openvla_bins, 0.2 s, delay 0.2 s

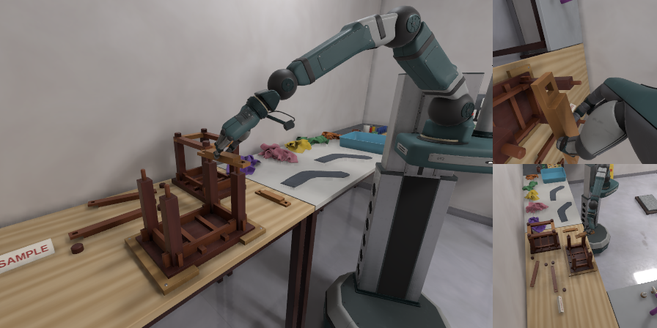R -63 -29 647, -46 65 61, -61 26 -75, 16, tips 15 26 125, 15 68 125, 7 45 63. Base. Camera 1267, 0 -94 -33

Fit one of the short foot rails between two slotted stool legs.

126 121 149 126 138 132 2 128 127 128 128 128 128 128 128 129 128 128 128
